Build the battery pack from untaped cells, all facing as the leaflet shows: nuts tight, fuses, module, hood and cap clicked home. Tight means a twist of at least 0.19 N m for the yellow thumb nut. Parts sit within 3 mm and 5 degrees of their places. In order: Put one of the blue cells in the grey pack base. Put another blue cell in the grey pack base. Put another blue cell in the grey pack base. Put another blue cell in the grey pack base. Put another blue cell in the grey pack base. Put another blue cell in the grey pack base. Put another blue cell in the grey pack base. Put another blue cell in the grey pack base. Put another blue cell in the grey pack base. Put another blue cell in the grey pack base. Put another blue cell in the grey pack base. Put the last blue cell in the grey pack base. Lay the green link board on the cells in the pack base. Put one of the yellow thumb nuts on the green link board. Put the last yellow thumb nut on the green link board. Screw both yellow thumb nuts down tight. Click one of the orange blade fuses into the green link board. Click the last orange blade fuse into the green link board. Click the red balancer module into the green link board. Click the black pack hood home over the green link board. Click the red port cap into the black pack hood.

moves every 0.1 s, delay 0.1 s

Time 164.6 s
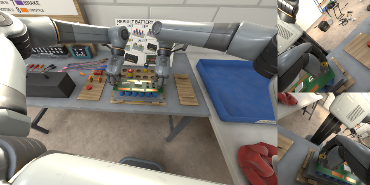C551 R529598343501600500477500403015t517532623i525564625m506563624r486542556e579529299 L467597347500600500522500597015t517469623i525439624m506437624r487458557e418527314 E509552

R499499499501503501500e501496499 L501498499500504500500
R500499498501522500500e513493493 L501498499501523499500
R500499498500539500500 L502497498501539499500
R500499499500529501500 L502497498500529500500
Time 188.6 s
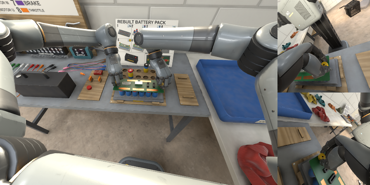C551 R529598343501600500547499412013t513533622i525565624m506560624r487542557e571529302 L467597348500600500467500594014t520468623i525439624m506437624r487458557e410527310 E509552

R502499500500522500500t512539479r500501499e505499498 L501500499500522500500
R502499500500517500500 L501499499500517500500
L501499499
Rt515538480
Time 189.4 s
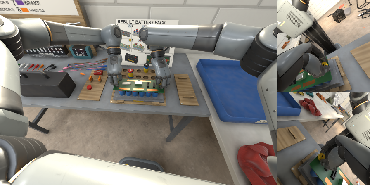C551 R528598343500600500523500403008t514534622i525566624m506553621r486543556e573529302 L467597348500600500492500600012t520468622i524442623m506436624r486457556e415526312 E509552

R507499500500517500500t513537479i498475490m500500501 L506499500500517500500t499463481i499512495m500521490
R508499499500507500500t513535481i498476491m500497499 L508499499500507500500i500505498m500523488
R507499498
hold
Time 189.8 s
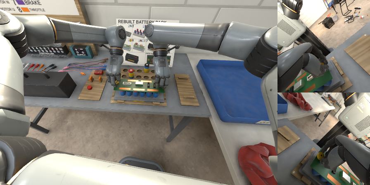C551 R529598343500600499504499400004t513535622i525567625m506546618r486543556e575530301 L467598348500600500512500599006t519464622i524449621m506435624r486457556e418525313 E509552

R508499499t511527488i498482493m500498498 Lt498475488i500504498m500519491
Rt504510497i499494498m500499499 Lt499491497i500502499m500507497
Rt500499500i500501500m500501500 Lt500501500i500499500m500501500
Ri500501500m500502501 Lt499501500m500499500
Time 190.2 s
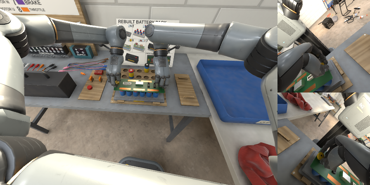C551 R529598343500600499504499400006t512533622i525567625m506546617r486543556e576530301 L467598348500600499512501599009t521466622i524447622m506434624r486457556e419525313 E509552

R507500499t501499500i500502500m500503501 Lt499501500i500499500m500499500
Rt501499499i500502500m500504501 Lt499501500i500498500m500498500
R506500499t502495500i500505500m500512503r500499502 Lt498506500i501492501m500495500r500501502
Rt504491501i500505500m500522507r500499505 Lt496509501i501486502m500494500r500501505
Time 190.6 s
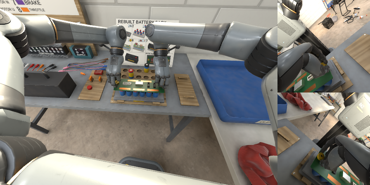C552 R529598343500600500503500400012t513530622i526571625m506547616r487542557e576530301 L467598348500600500512500599015t520469622i524444622m506431625r486457557e418525313 E509552

Rt504493501i500502500m500528508r500499505 Lt496510501i501483503m500497500r500501505
Ri500499500m500532509r500499506 L504498498t498504501i501486502m500501500r500501505
Rt501500501i500497500m500534510r500499505 Li500495501m500503500r500501505
R506500494i500496500m500536509r500499504 L500498497i500502500r500501504
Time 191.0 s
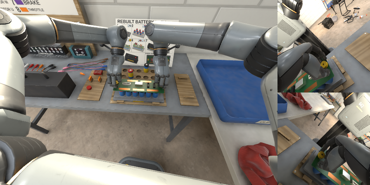C552 R528597344500600500503500400027t516524623i526573625m506561620r487541563e575529300 L468598347500600499512500599033t517477623i526427625m506429625r487459563e418525313 E509552

Rm500508502 Lr500501503
Rm500490499r500500501
R497501501500499500500m500485499 L498501501r500500501
R497500500 L498500500
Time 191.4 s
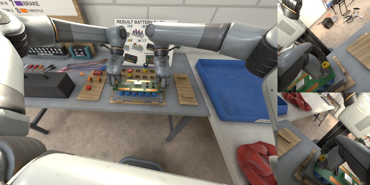C551 R529598343500600500503500400031t517524624i526570625m506574625r487540566e575529301 L467597347500600500512500599030t517476624i526430624m506430625r487460566e417525313 E509552

hold
L501499499
R501500500
L501500500
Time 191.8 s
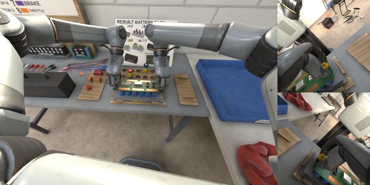C551 R529598344500600500504500400029t517524624i526570625m506570625r487540566e574530301 L467597348500600500512500599030t517476624i526430624m506430625r487460567e417525313 E509552

R501500500 L502500500
hold
hold
R501500499t500505500i499495500m500495500
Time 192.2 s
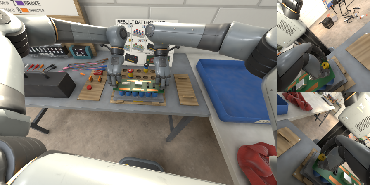C551 R529598344500600500504500400029t517524624i526570625m506570625r487540566e575530301 L467597348500600500512500599030t517476624i526430624m506430625r487460567e417525313 E509552

R502500500
Rt500505500i499494500m500494500
R500500500t500505500i499494500m500494500
Rt501508498i500495499m500496498
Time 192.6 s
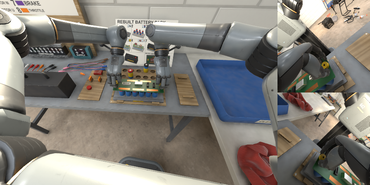C551 R529598344500600500504500400019t516528624i525564625m506564626r487540566e575530301 L467597348500600500512500599030t517476624i526430624m506430625r487460567e417525313 E509552

Rt503525491i499488496m500489495r500500498
R500500500t505539481i498481492m500482491r500500497
Rt505539480i498480491m500481490r500500497
R499499499500504500500t504531486i499484494m500484493r500500497
R499499498500520500500t503528488i499486495m500485493r500500497e508496496
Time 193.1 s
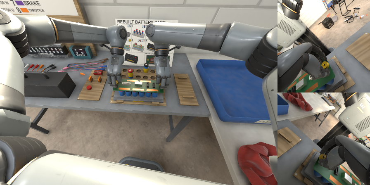C551 R529598343500600500504500400015t517532623i525563624m506564625r487540564e575530301 L467597347500600500512500599030t517476624i526430624m506430625r487460567e417525313 E509552

R499499498500533500500t504531487i499485495m500485493r500500497
R499499499500524500500t505530487r500500497
R498499499500509500500t508531487
Rt510535484i499484494m500482492r500501498
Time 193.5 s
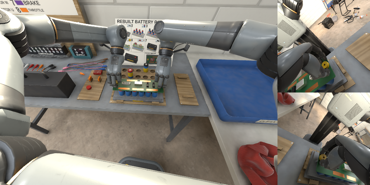C551 R529597343500600500471500404015t512531623i525562624m506564624r487540560e580528299 L467597348500600500512500599030t517476624i526430624m506430625r487460567e417525313 E509552

Rt512538480i499482492m500480490r500501498
R498499500500502500500t512540479i498481492
R498499499500512500500r500501499
R497499499501520500500t513540479e512493493
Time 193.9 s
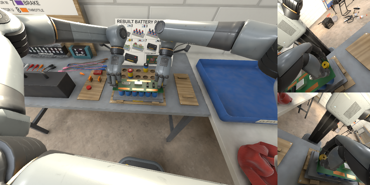C551 R529598343501600499466500406015t512532623i525561624m506564624r487541557e581528298 L467597347500600500512500599030t517476624i526430624m506430625r487460567e417525313 E509552

R497498500501515501500
hold
Rt517540479m500478489r500501499
R497499501500501500500
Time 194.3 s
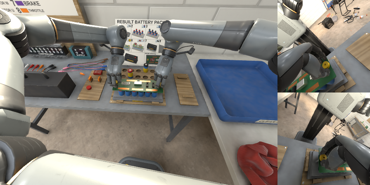C551 R529598343500600500451500413014t509532622i525561624m506565624r487542557e584527297 L467597348500600500512500599030t517476624i526430624m506430625r487460567e417525313 E509552

hold
R498498500501503500500
R498499501501513500500t517541478m500479489e512505496
R497499501500521500500
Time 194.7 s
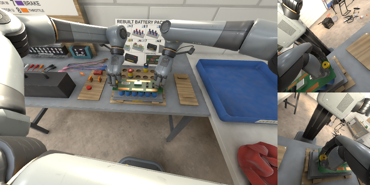C551 R529598343501600500448500415015t510531623i525561624m506564624r486543556e586528296 L467597347500600500512500599030t517476624i526430624m506430625r487460567e417525313 E509552

R497498501500516501500
Rt518541478
R497499501501502500500
hold
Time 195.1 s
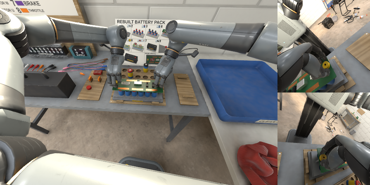C551 R529598343500600499434499425015t511531623i525561624m506564624r486543556e589528294 L467597348500600500512500599030t517476624i526430624m506430625r487460567e417525313 E509552

Rt518541477
Rt515532487i499486495m500484493
R498498501t505512497i500495498m500494498 L499500500
Rt499500500i500501500m500501500
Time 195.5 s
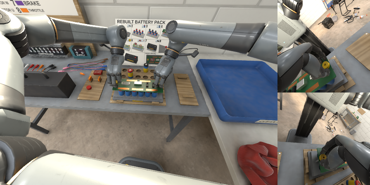C551 R529598343500600500434500425015t512531623i525561624m506564624r486543556e589528294 L467597348500600500512500599030t517476624i526430624m506430625r487460567e417525313 E509552

Rt499499500 L499499500
Rt500499500i500501500m500502500
Rt500499500i500501500m500502500
Rt501494499i500505500m500506500r500499502
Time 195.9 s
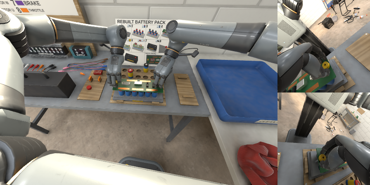C551 R529597343500600500433500425021t511528623i525564624m506566624r486543556e589528294 L467597348500600500512500599030t517476624i526430624m506430625r487460567e417525313 E509552

Rt504492500i501508500m500506500r500499505
Rt504495500m500503500r500499505
Rt503499500i500502500r500499505
R501498500t502501500r500499505 L500498500
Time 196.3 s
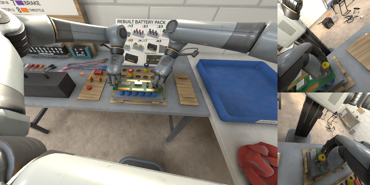C551 R529597343500600500433500426034t515521623i526572624m506572624r487542560e589528294 L467597348500600500512500599030t517476624i526430624m506430625r487460567e417525313 E509552

R503487500500501500500r500499505 L499487501500501500500
R506476499500504500500 L496477504500504500500
R516478498500515500500 L488482509500515500500
R525486498500526500500e528487475 L480492514501526500500
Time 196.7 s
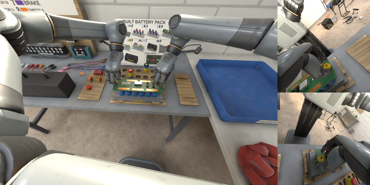C551 R531591343500600500429500429032t516522623i526571624m506571624r487540566e594525290 L466590349500600500518500598030t517476624i526430624m506430625r487460567e418523313 E509552

R531492498500531500500e531487469 L477499516500530500500
R532494498500531500500e530490466 L477503517500531501500
R532494498500532500500e528491464 L476506518501532501500
R531493497500532500500e525492463 L476508518501532500500
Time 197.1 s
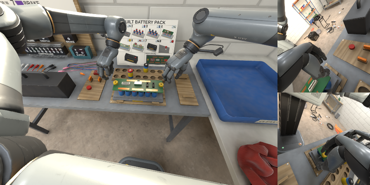C551 R542587342500600500407500464032t516522623i526571624m506571624r487540566e604521280 L457590355500600500555500584030t517476624i526430624m506430625r487460567e419522313 E509552

R532493497500531500500e522493462 L476512517500531500500
R532493497500531500500e519494462 L477515516500531500500
R531494498500531500500e516495462 L478516516501532500500
R531494498500531500500 L478516516501532500500
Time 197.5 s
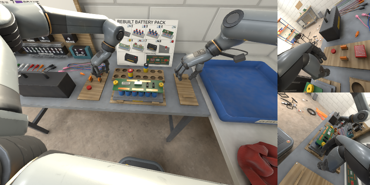C551 R557584341500600500401500512032t516522623i526571624m506571624r487540567e614517263 L446595363500600499587500549030t517476624i526430624m506430625r487460567e417521311 E509552

R532493498500531499500 L478515515501531500500
R532493497500531499500 L479516515501530500500e486497490
R529494497500529500500 L483518512501524500500
R525495498501525500500 L489518508501516500500
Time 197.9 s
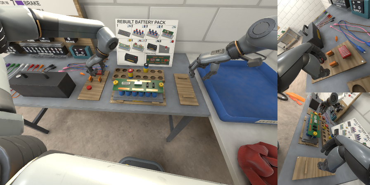C551 R571582340500600500417500556032t516522623i526571624m506571624r487541567e619517247 L437602370500600499600500505030t517476624i526430624m506430625r487460567e411520308 E509552

R515497500500516499500 L494513504500509500500
R504499500
R500500500500500500500
L500500500
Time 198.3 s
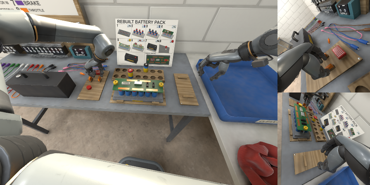C551 R577580340500600500434500575032t516522623i526571624m506571624r487541567e621519240 L434606372500600500599500489030t517476624i526430624m506430625r487460567e409521307 E509552

hold
hold
hold
R501500501 L500501501
hold
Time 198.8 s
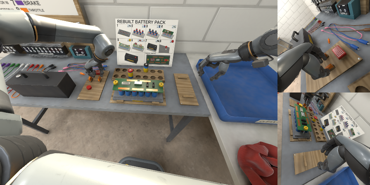C551 R577580340500600500433500574032t516522623i526571624m506571624r487541567e621519239 L434606372500600500599500489030t517476624i526430624m506430625r487460567e409521307 E509552

R501501500
hold
hold
L500500500
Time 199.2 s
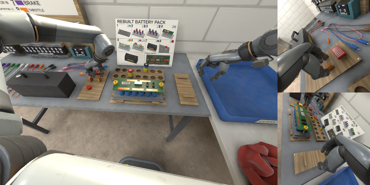C551 R578580340500600500433500574032t516522623i526571624m506571624r487541567e621519240 L434607372500600500599500489030t517476624i526430624m506430625r487460567e409521307 E509552

L500503500t500499500i500501500m500501500
L501509499t501489498i500505499m500505498r500500499
L501512499t500498500i500501500m500502500r500500501
L500512500t500494499i500503500m500503500r500500499
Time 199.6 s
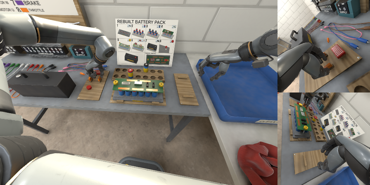C551 R578580340500600500433500574032t516522623i526571624m506571624r487541567e621519240 L434609372500600500599500489021t517471623i525433624m506433624r487460566e410521308 E509552

L500509500t501482494i499509498m500509497r500500498
Lt500501500i500500501m500501500r500500499
Lt499507502i500498501r500500501
L500500500t499512503m500495502
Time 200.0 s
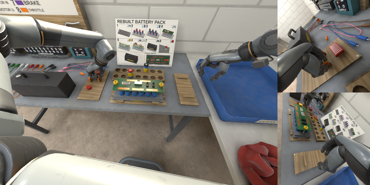C551 R578580340500600500433500574032t516522623i526571624m506571624r487541567e621519239 L434612372500600500599500489012t517465621i525436624m506437623r487460565e410523309 E509552

Lt500505501m500498501
Lt500496501i499505500m500504501
Lt500495500m500505500
Lt500495500i499506500m500506500
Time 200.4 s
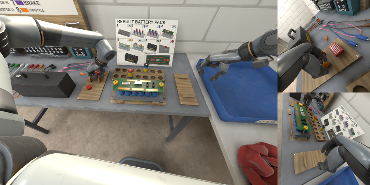C551 R578580340500600500433500574032t516522623i526571624m506571624r487541567e621519239 L434612372500600500599500489017t517470624i525437625m506436625r487460567e410523309 E509552

Lt500495500i499506500m500506500
Li499506500m500506500
Lt500495500i499506500m500506500
Lt500498499i500502499m500501499
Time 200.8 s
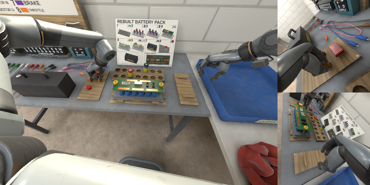C551 R578580340500600500433500574032t516522623i526571624m506571624r487541567e621519240 L434612372500600500599500489006t517466624i524443626m506443626r487460567e410523309 E509552

Lt502484494i499508496m500507496r500500499
Lt504470487i499515493m500513492r500500497
Lt505463481i498520491m500517490
L500493500r500500497
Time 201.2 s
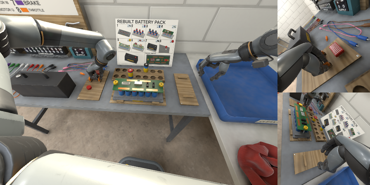C551 R578580340500600500433500574032t516522623i526571624m506571624r487540567e621519239 L434612372500600500599500489003t517463623i524444625m506444624r487460565e410523309 E509552

L500481500r500500497
L507471497r500500497
L521466493m500518490r500500497
L533467489
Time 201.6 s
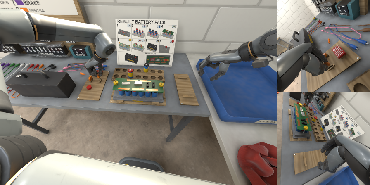C551 R578580340500600500433500574032t516522623i526571624m506571624r487541567e621519240 L439601371500600500599500489002t516463623i524443625m506444624r487460560e410519307 E509552

L540470487i498521490r500499497
L544473486e520486505
L544475486e523486505
L545480485r500499499
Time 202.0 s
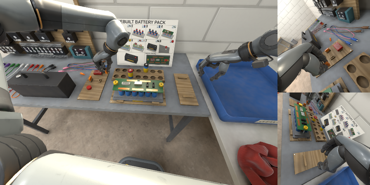C551 R578581340500600500433500574032t516522623i526571624m506571624r487541567e621519240 L457589365500600500599500489002t516463623i524443625m506444624r487459558e418513308 E509552

L548487484
R500499500 L549493484500501500500
L550497484
L550499483
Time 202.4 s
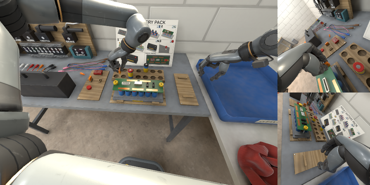C551 R578580340500600500433500574032t516522623i526571624m506571624r487541567e621519239 L479585358500600500599500488002t516463623i524443625m506444624r487458557e432512313 E509552

L550500483e541497505
L550500484e545493501
L551499484e544498500
L549500484e542504499
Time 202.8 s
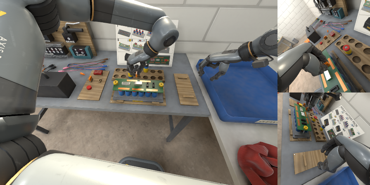C551 R578581340500600500433500574032t516522623i526571624m506571624r487540567e621519240 L498585351499600500599501488002t516463623i524443625m506444624r487458557e446511314 E509552

L548501484e543501494
L538506487e536502494
L522512493e522506498
L509513497
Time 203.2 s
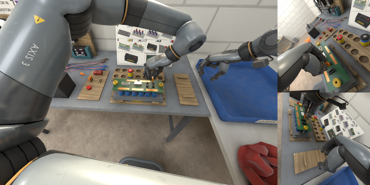C551 R578580340500600500433500574032t516522623i526571624m506571624r487541567e621519240 L517587345499600500599501488002t516463623i524444625m506444624r487458557e464512312 E509552

L502507500
hold
hold
hold
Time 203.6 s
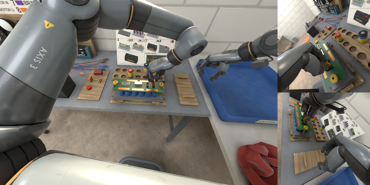C551 R578580340500600500433500574032t516522623i526571624m506571624r487540567e621519239 L518590345500600500599500488002t516463623i524443625m506444624r487458557e467514312 E509552

hold
L499504499
L499508498
L499510499
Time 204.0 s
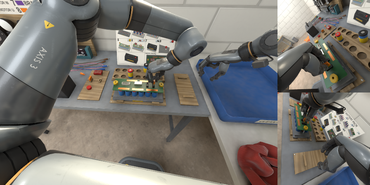C551 R578580340500600500433500574032t516522623i526571624m506571624r487541567e621519239 L518591345500600500599500488002t516463623i524443625m506444624r487458557e467514313 E509552

L499509500
L500507500t507466482r500499499
hold
hold
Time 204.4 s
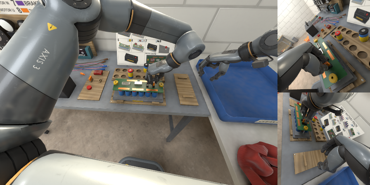C551 R578580340500600500433500574032t516522623i526571624m506571624r487540567e621519240 L518593345500600501599500488002t517463623i524443625m506444624r486457556e467515314 E509552

L500507500
L500510500
L500512500
L500513500
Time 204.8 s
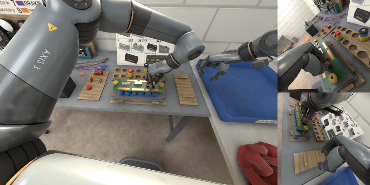C551 R578580340500600500433500574032t516522623i526571624m506571624r487541567e621519240 L518594345500600501599500488002t517463623i524444625m506444624r486457556e467516314 E509552

L500510500t505465482i498520491
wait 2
L500507500
L500503500
L500500500
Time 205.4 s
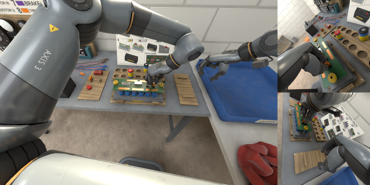C551 R578580340500600500433500574032t516522623i526571624m506571624r487540567e621519240 L518594345500600501599500488002t517463623i524443625m506444624r486457556e467516314 E509552

L500497500
L500497500
hold
hold
L500499500t502481493i499511496m500509496
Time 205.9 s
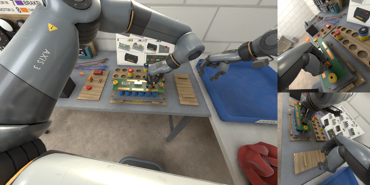C551 R578580340500600500433500574032t516522623i526571624m506571624r487541567e621519239 L518594344500600500599500488003t516463623i524443625m506444625r486457556e467515313 E509552

L500500500t501500500i500501500m500501500
Lt500501500i500499500m500499500
L499497500t500501500i500498500m500499500
L498486501t500501499m500498499
L493476502t500501499i500497499m500497499
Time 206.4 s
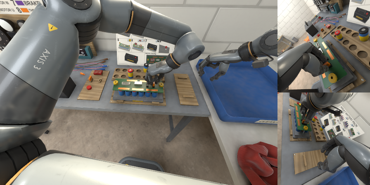C551 R578580340500600500433500574032t516522623i526571624m506571624r487541567e621519239 L518592345500600500599500488008t517466624i525441625m506442625r486457556e466514313 E509552

L476481506t500507500i501492500m500492500r500502504
L459493511i501493500r500503506
L452500514499500500500r500502507
L451503515r500501506e463493499
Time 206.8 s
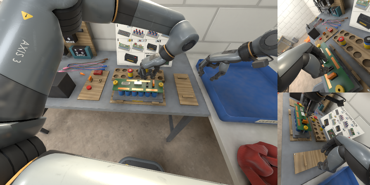C551 R578580340500600500433500574032t516522623i526571624m506571624r487541567e621519240 L505586348500600501599500488021t517472623i525434625m506435625r487459561e452509313 E509552

L452504514r500500504e465494497
L453503513e465496496
L452504513r500500501e465498495
L451504514r500500501e466499493
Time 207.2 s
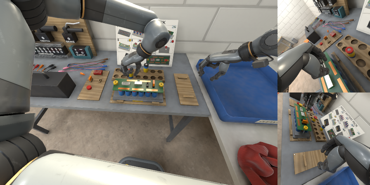C551 R578580340499600500433500574032t516522623i526571624m506571624r487540567e621519240 L487587354500600500599500488022t516473623i525434625m506434625r487460566e440508312 E509552

L452505514e468500492
L453505513
L453508513
L453511514
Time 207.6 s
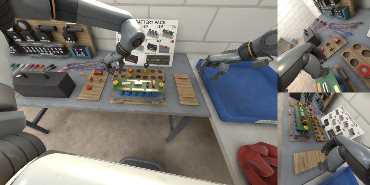C551 R578580340500600500433500574032t516522623i526571624m506571624r487541567e621519239 L462590360500600500599500488022t516473623i525434625m506434625r487460567e422508307 E509552

L454513514501499500500
L454514513
L455515513e481506492
L455515514e481511494
